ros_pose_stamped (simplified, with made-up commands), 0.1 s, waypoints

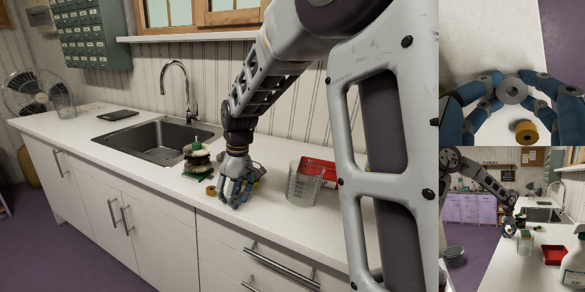R 806 -2 14, 0 1 -100, -52 86 1, 20, tips 19 -18 145, 18 18 146, -18 18 146, -18 -18 146. Base. Head -14 24. Camera 330 167 407, 88 -23 -41, -25 -97 0
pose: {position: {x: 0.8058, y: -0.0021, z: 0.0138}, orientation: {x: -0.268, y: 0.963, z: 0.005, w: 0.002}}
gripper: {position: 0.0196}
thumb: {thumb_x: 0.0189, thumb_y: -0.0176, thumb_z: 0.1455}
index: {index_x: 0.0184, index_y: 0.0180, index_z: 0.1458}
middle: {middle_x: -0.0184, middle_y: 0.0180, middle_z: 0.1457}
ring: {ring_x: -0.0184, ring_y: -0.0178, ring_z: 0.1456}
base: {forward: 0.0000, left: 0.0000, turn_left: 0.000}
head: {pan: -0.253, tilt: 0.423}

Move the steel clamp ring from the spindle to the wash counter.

pose: {position: {x: 0.8066, y: -0.0018, z: 0.0135}, orientation: {x: -0.268, y: 0.963, z: 0.005, w: 0.000}}
gripper: {position: 0.0053}
thumb: {thumb_x: 0.0189, thumb_y: -0.0186, thumb_z: 0.1455}
index: {index_x: 0.0184, index_y: 0.0170, index_z: 0.1457}
middle: {middle_x: -0.0184, middle_y: 0.0170, middle_z: 0.1457}
ring: {ring_x: -0.0184, ring_y: -0.0169, ring_z: 0.1456}
base: {forward: 0.0001, left: 0.0000, turn_left: -0.001}
head: {pan: -0.250, tilt: 0.423}
